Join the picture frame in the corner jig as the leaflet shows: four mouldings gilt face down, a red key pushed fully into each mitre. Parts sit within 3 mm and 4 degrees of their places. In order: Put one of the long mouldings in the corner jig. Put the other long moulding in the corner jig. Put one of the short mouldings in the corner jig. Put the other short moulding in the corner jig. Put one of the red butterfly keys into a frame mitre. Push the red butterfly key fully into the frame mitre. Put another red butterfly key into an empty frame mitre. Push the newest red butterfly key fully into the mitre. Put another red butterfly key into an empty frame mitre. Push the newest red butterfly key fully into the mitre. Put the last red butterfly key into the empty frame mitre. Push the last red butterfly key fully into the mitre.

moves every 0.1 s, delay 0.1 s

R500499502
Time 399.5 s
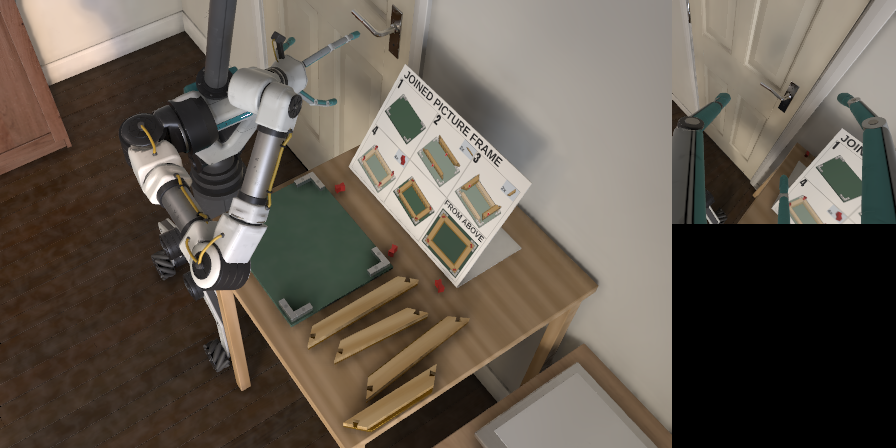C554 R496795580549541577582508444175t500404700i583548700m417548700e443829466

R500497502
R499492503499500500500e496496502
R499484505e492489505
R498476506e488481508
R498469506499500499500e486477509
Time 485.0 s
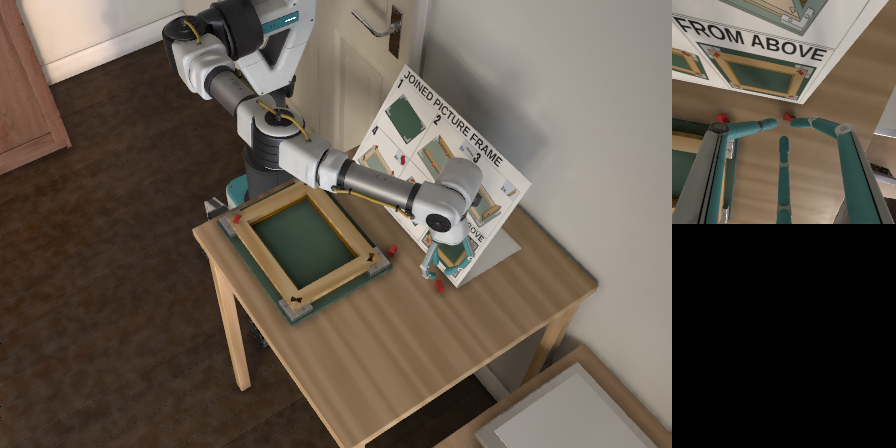C554 R559850475499600501527501404024t500481699i516509699m484509700e475779508

R502510500
hold
hold
hold
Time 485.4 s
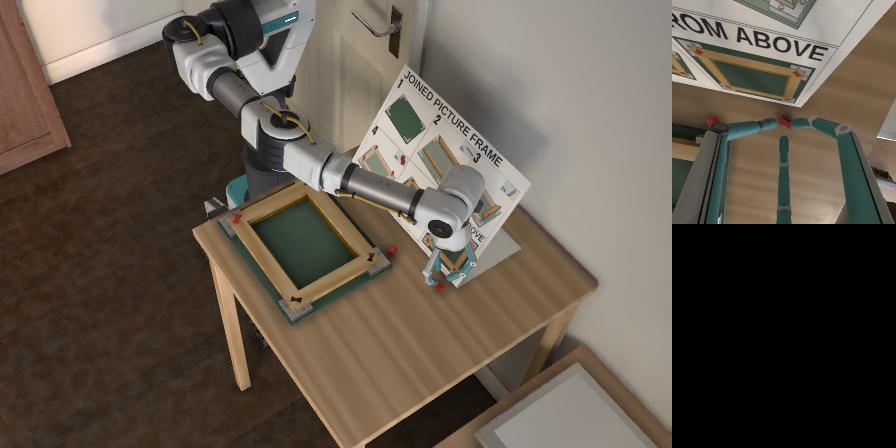C554 R559853475500600500528500404024t500481699i516509699m484509700e476781508

hold
hold
hold
R499499502
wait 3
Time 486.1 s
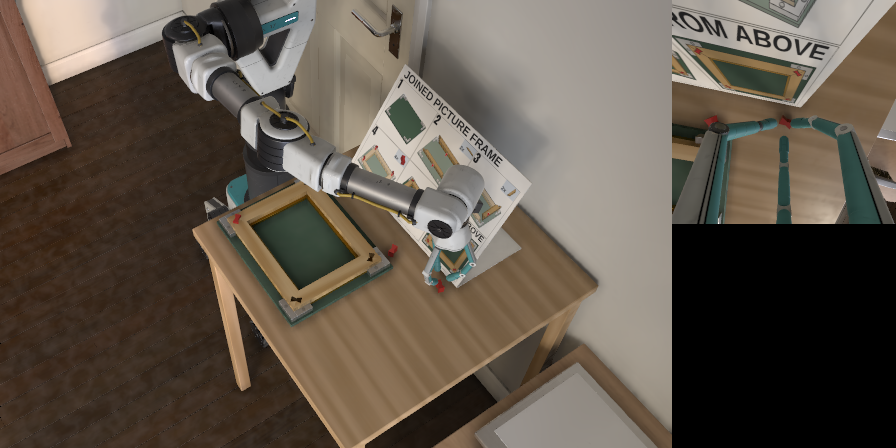C554 R559853475500600500527500404024t500481699i516509699m484509700e475781508

hold
R499502503500499500500
R499505503
R499513503500498500500
R499518502
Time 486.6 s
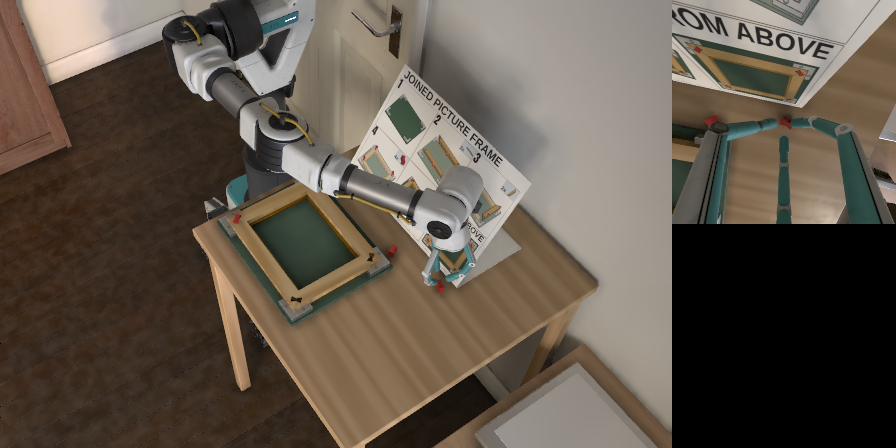C554 R559855475500600500528500404024t500481699i516509699m484509700e475781507

R500518502
R500514502t500502500i498499500m502498500
R500509502t500505500i496498500m504497500
Rm504497500
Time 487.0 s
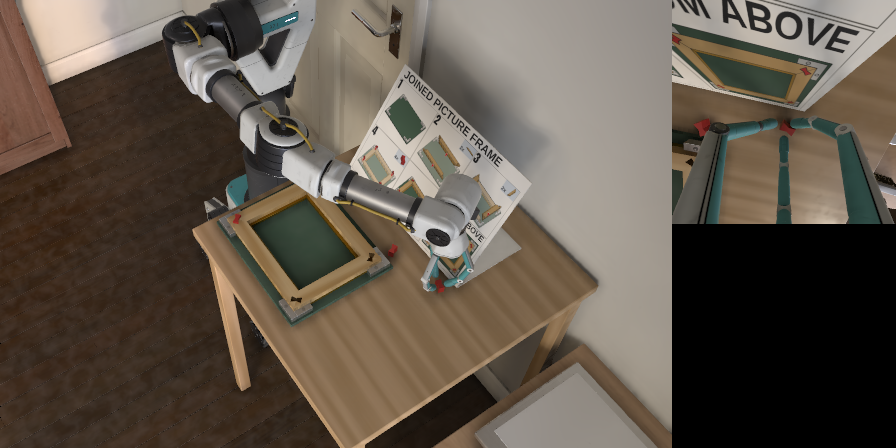C554 R559860475500600500529500404020t500484699i514508699m486508700e475784507

R500502502t500505500i496498500m505498500
Rt500505500i497498500m505498500
Ri497497500m505498500
Rt500505500i496497500m504497500
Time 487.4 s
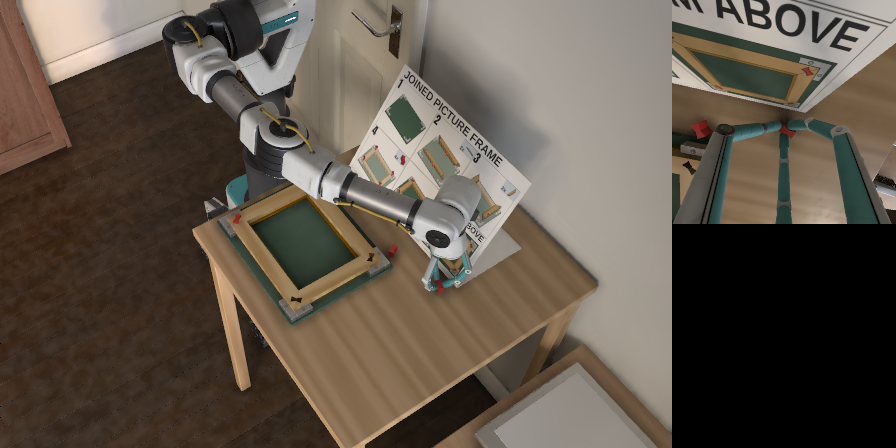C554 R559861475500600500529500404010t500489699i510506699m491506700e475785507

Rt500501499i499499499m502499499
Rt500507497i491496496m509494496
R500498501t500513495i484491493m517490492
R499495501t500516494i479489491m521488490
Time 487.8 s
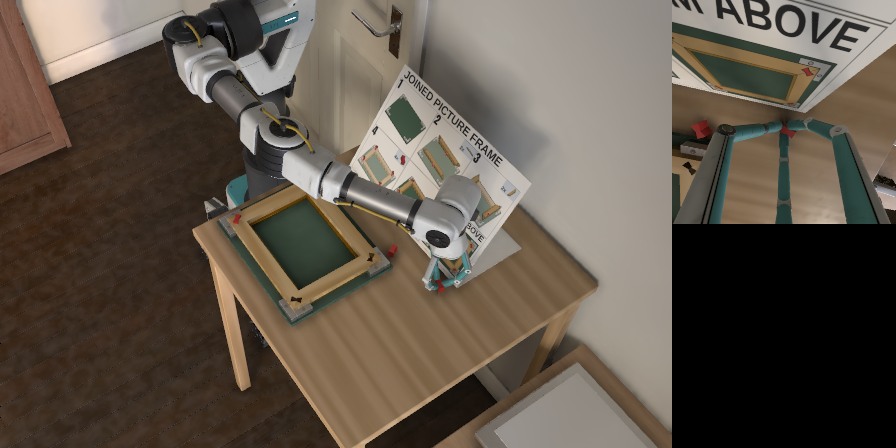C554 R559861475500600500529500404006t500491699i509505699m492504699e475785507

R499487502i480489491
R499476502500500499500
R496466502498502498500
R491462501497506496500
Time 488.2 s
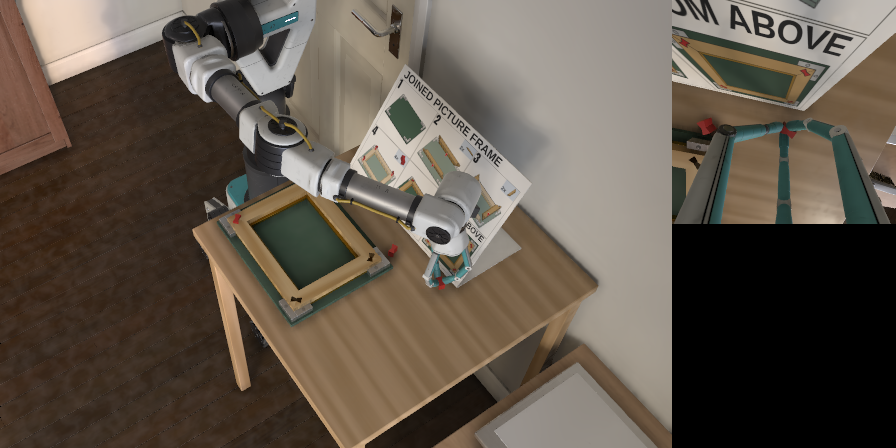C554 R559855475501600500529500404005t500492698i509505699m493504699e474781506

R481466499495513493500
R470475498493522490500
R459485497492530487500
R451493497492535484500
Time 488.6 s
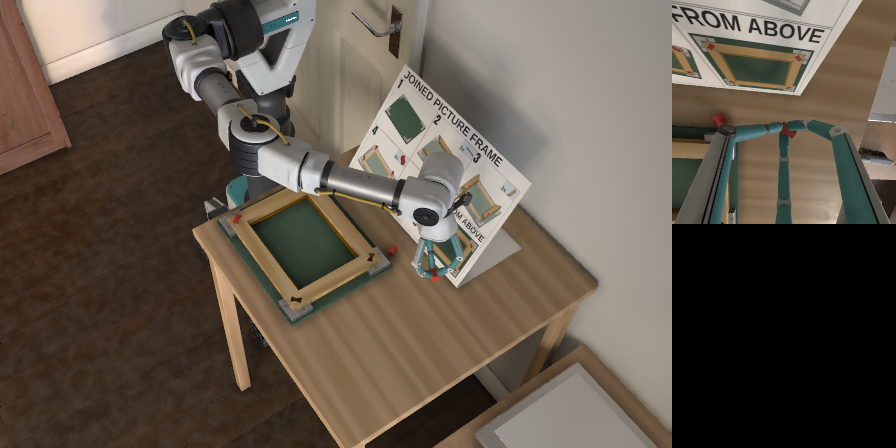C554 R551846474509599491508490401005t500492698i509505699m493504699e456774498

R446497497493538483500
R445499497494539482500
R445499497496540482500
R446500497498540483500e432496496
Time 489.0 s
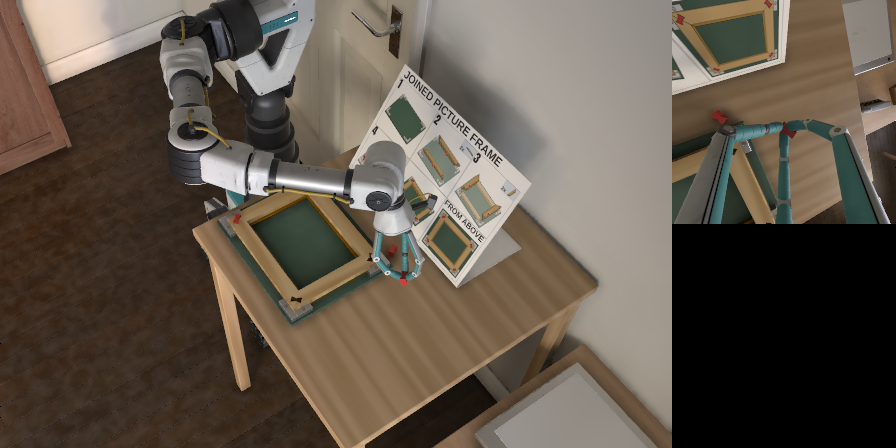C554 R536845471521595478469485406005t500492698i509505699m493504699e436772492

R447500496501540485500e440496500
R448499495504539488500
R449499494507539491500
R449499493510540494500
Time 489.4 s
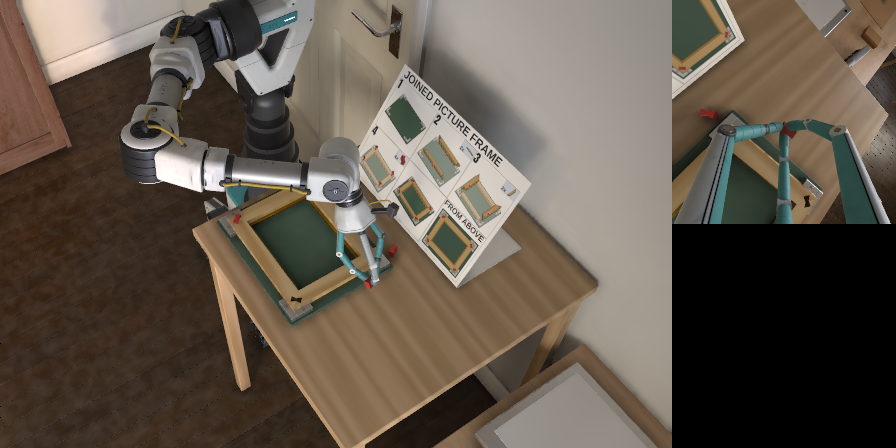C554 R517845468524592469426496433005t500492698i509505699m493504699e411770492

R449498492513540497500
R450498491516540499500t500513495m521489490
R450497490517540502500
R451498490518540504500
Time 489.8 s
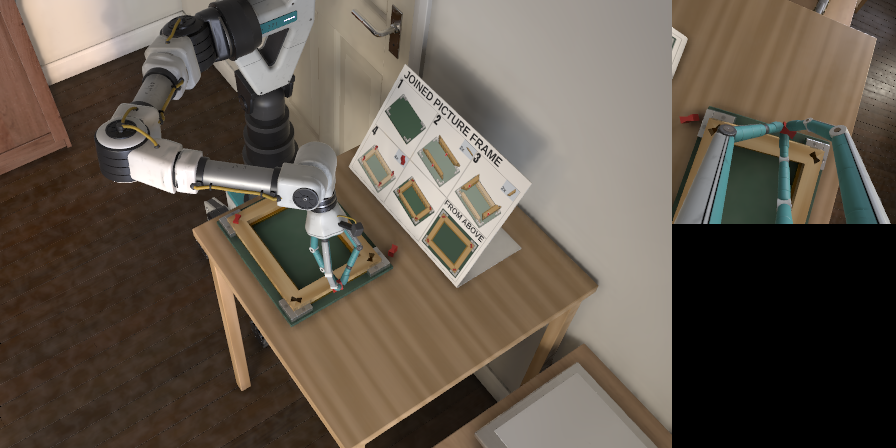C554 R499846465513596476404506472005t500492698i509505699m493504699e402771493

R455498491518538506500
R461498492517533507500e498501500
R471499493515525507500
R482501495512516506500
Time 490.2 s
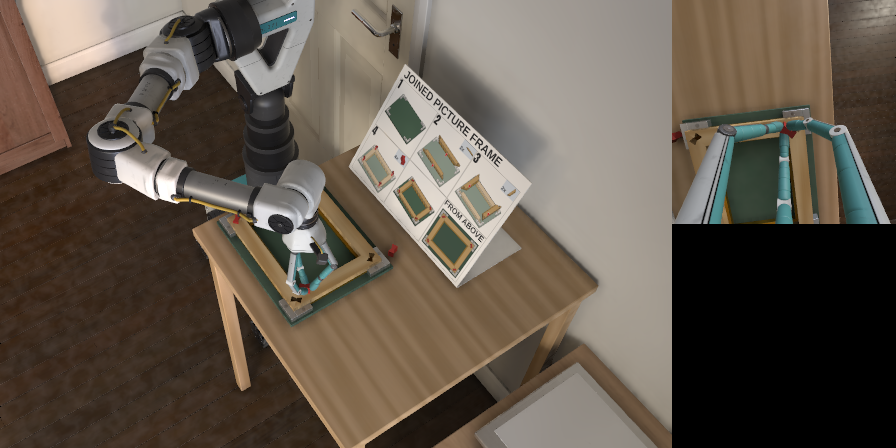C554 R485846462500600492401501512005t500492698i509505699m493504699e400772493

R491503498509509505500
R496505500
R499505501503501502500
R500503501501500501500i480490491
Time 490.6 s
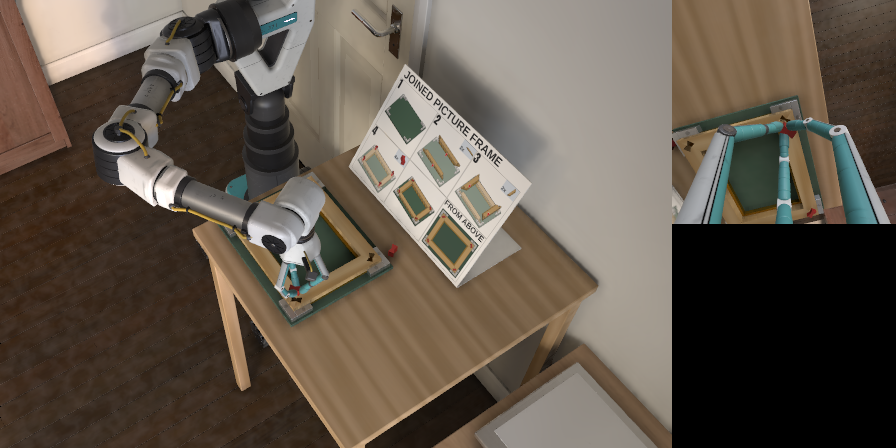C554 R482847462496600501402496519005t500492698i509505699m493504699e402773493

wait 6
R501498502
hold
hold
R502500501i479490491m522490490
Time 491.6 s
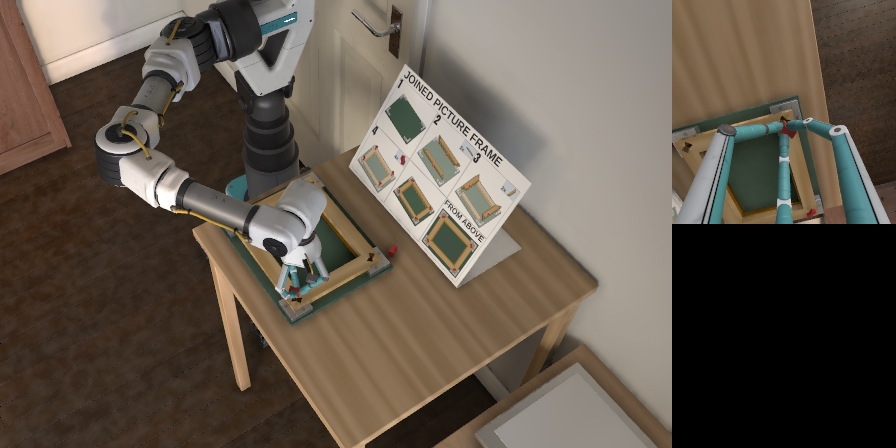C554 R482848462495600501402495519005t500492698i509505699m493504699e402773492

R502503500
R502508500500501500500
R502512500
R501512501
R501509501
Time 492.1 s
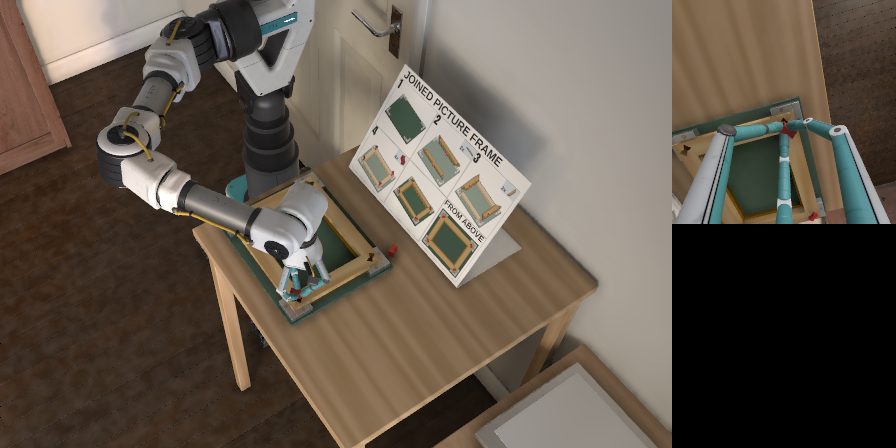C554 R483851462495600501402495520005t500492698i509506699m493505699e403775492

R500506501
R500504501
R500504501
R501504501
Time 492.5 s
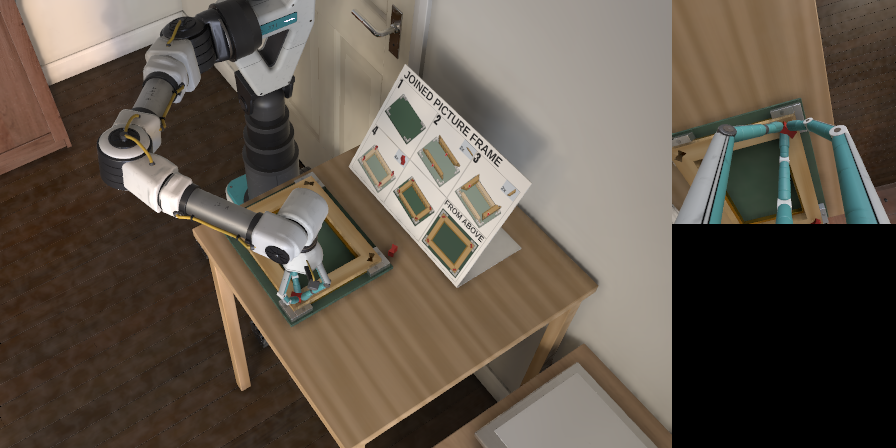C554 R483853462495600501402495520005t500492698i509506699m493505699e403775492

hold
R500503501
R500503501
hold
